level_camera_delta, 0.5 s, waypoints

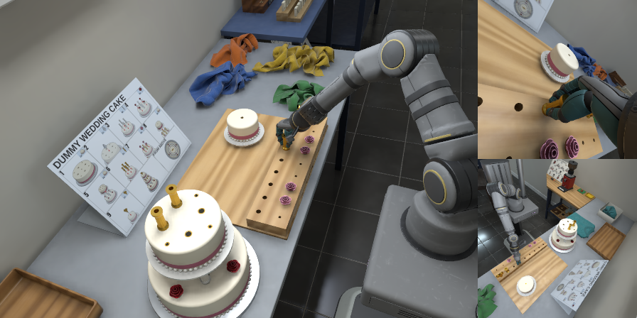R 59 826 878, 0 100 1, -57 -1 82, 10, tips 13 29 105, 20 51 106, 5 53 106. Base. Camera 902, -8 71 70, 99 11 0

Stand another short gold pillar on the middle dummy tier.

R483421468500499500490t501511497i499495499m500493497 B500500500
